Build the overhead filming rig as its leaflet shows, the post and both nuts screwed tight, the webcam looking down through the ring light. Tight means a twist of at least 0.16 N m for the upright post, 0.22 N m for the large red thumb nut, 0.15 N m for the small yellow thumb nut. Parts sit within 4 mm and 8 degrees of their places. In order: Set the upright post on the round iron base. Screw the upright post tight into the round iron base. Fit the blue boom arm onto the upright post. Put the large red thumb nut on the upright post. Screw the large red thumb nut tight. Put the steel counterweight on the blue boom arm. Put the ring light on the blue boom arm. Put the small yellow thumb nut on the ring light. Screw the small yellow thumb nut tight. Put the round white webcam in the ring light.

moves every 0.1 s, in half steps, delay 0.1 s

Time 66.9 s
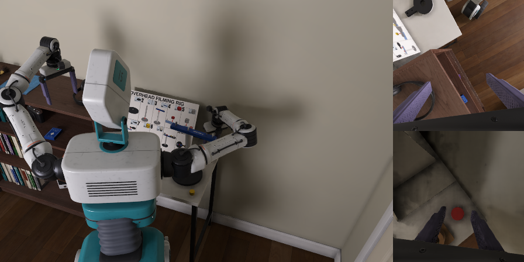C538 R531790603486595528590500544058e561706514 L350711581500600500436500423128e330671514

R496526500
R498530499
R500528500e494500508
R500524500
R500516500
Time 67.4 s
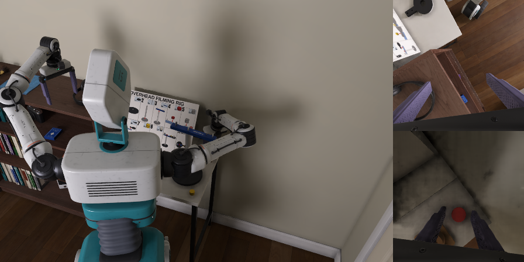C538 R531796603486595528590500544058e560707516 L350711581500600500436500423128e330671514

R501510498
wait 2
R500500500500500500460
R500500500500500500460
R500500500500500500460
hold
R500500500500500500460
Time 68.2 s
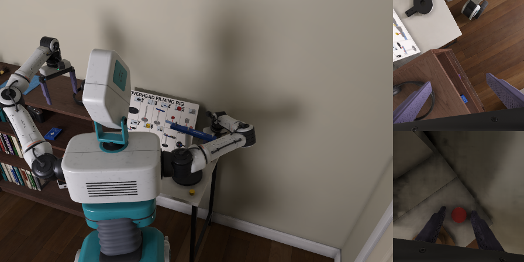C538 R531798603486595528590500544057e560708516 L350711581500600500436500423128e330671514

R500500500500500500465
hold
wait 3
R500482500
R498458499
R491438491500494500500
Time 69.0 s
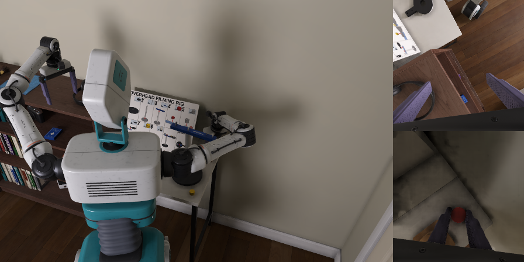C538 R531798603486595528590500544033e560707516 L350711581500600500436500423128e330671514

R485426480500488500500
R476414470498482499500
R470406464497476501500
R466404463497470501500
R466404463500464500500
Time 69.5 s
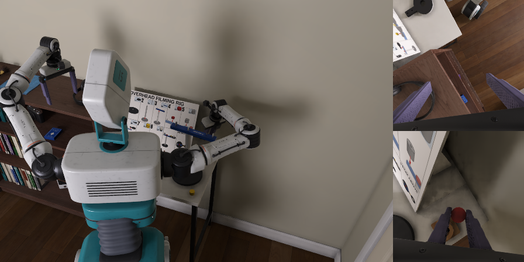C538 R527778598484595527584499553033e564703509 L350711581500600500436500423128e331671514

R466404463500454500500e501476494
R464402464497444501500e493470506
R462400472497440501500
R462400478498440499500
R461404480498444499500
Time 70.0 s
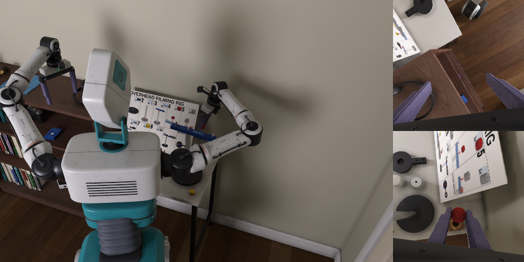C538 R516748587473595516550499587033e564697508 L350711581500600500436500423128e330671514

R461412474500450500500
R466424458499454502500
R470436440499454502500
R472446421500450500500e500480489
R474454407498448499500
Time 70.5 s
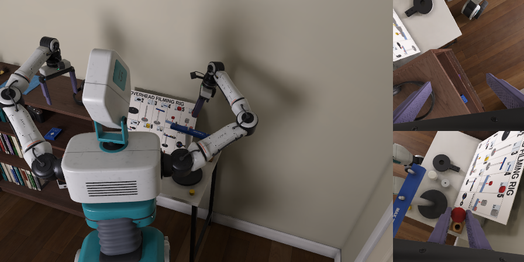C538 R507725577468595502504499600033e559689513 L350711581500600500436500423128e330671514

R478462398498448499500
R482470400497450501500
R486482415497460501500
R488498435497470501500
R492516464497482501500
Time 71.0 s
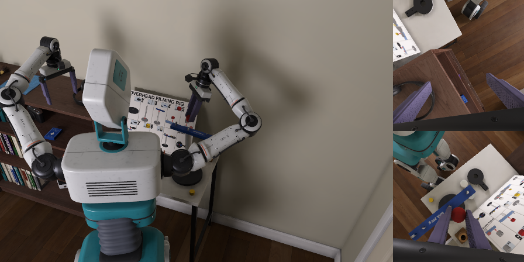C538 R501716551471595488459499591033e561688508 L350711581500600500436500423128e330671514

R498526486
R501520498
hold
hold
hold
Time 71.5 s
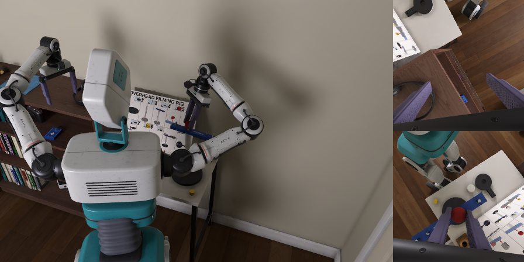C538 R500719547472595485452500588033e563690507 L350711581500600500436500423128e330671514

R500504500
R498506499
R498508499
R500506500
R500506500
R500508500
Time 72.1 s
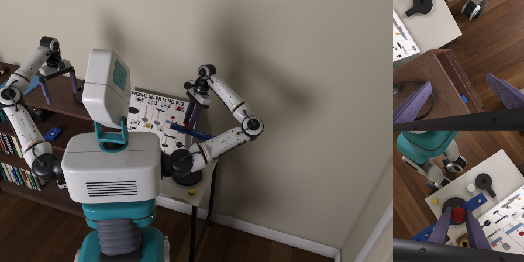C538 R500721547472595485452500588033e563691507 L350711581500600500436500423128e330671513

R500508500
R500506500
R500508500
R500508500
hold
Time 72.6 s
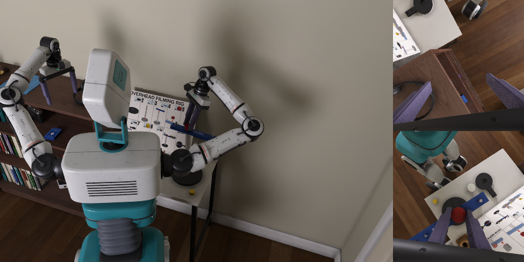C538 R500723547472595485452500588033e563692506 L350711581500600500436500423128e330671513

hold
R500504500500500500510
hold
hold
hold
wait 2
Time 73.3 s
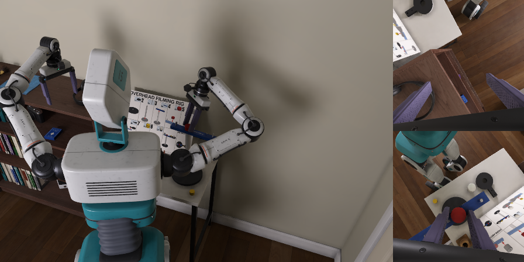C538 R500724547472595484452500588043e564692506 L350711581500600500436500423128e330671513

R500500500510500483500e492478503
R504500502526500452500
R503496503531476450500
R501498503520434476500
R502500501504404495500
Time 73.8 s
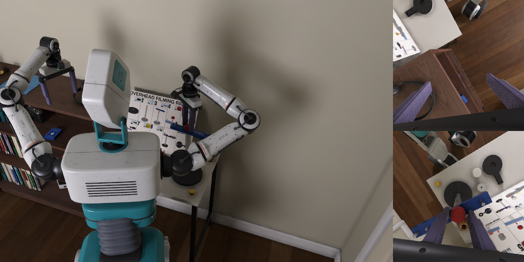C538 R500724547498600498445500584043e560685509 L350711581500600500436500423128e330671514

R502500501499396502500e500508504
R500500500499396502500
R500500500500394500500
R500500500500394500500e499508506
R500500500500396500500
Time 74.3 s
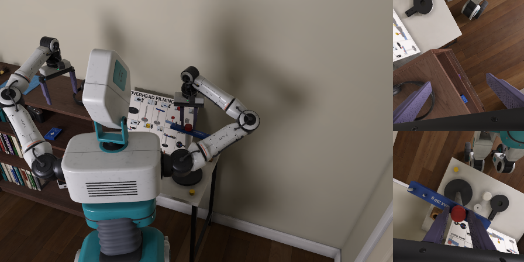C538 R501724547500600500400500492043e559688512 L350711581500600500436500423128e330671514

R500500500500420500460
R500502500501462498460
R500500500501490498460
R500500500500500500461
hold
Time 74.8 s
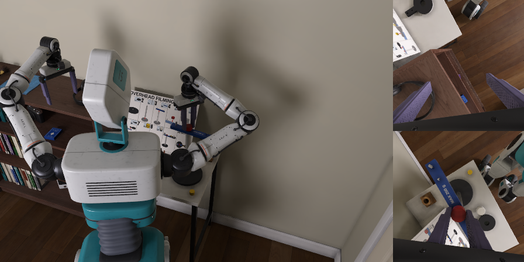C538 R501724547500600500415500448033e559689513 L350711581500600500436500423128e330671513

hold
hold
R498502499
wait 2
R500502500500544500500e501492494
R500502500500588500500
R500502500499602502500
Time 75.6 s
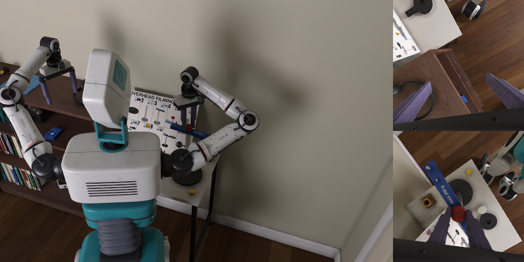C538 R501724547500600500408500460033e559688512 L350711581500600500436500423128e330671514

R500502500499604502500e501490492
R498502499500604500500
R498502499500604500500
R498502499499604502500
R498502499499604502500e502490490
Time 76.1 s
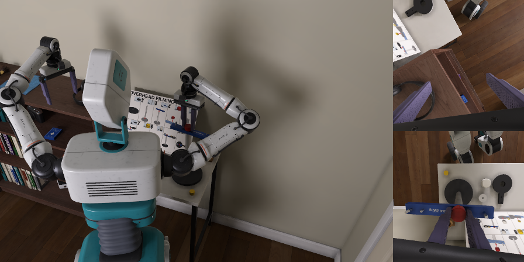C538 R501724547500600500416500555033e559686511 L350711581500600500436500423128e330671514

R498502499500604500500
R498502499500604500500
R498502499499604502500
R498502499501604503500e500490489
R498502499502604501500
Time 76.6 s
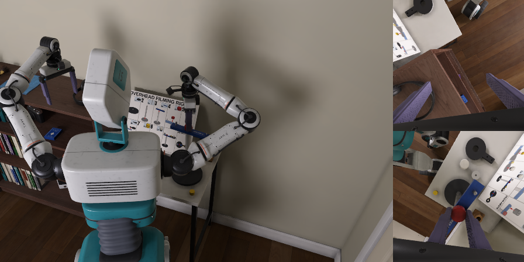C538 R501724547500600500501500600033e559684509 L350711581500600500436500423128e330671513

R497502501500604500500
R497502501500602500500e502490490
R498502499502602501500
R500502500502604501500
R499502502500604500500
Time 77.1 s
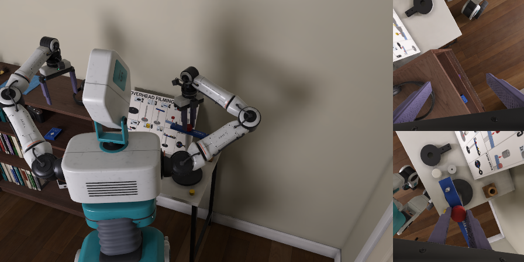C538 R501724547500600500584500555033e559681507 L350711581500600500436500423128e330671514

R499502502500604500500e498486490
R500502500500604500500
R500502500500604500500
R499502502500604500500
R500502500500604500500e498486490
